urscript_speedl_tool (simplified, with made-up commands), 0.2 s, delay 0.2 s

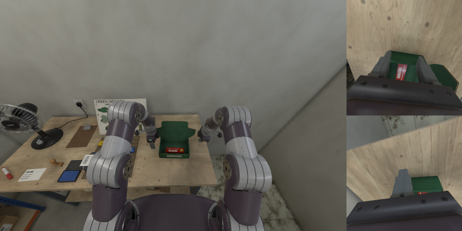R 203 719 492, -9 98 17, -5 17 -98, 0. L -137 699 456, 2 100 0, 4 0 100, 60. Base. Camera 818, 0 69 73, 100 0 0

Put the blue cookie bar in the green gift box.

right: speedl(in_tool([-0.002, 0.001, -0.001, 0.00, 0.00, 0.00]), a=5)
right: rq_move(255)
left: speedl(in_tool([0.223, -0.010, -0.009, -0.01, 0.01, -0.11]), a=5)
left: rq_move(92)
set_base([0.000, 0.000, 0.00])
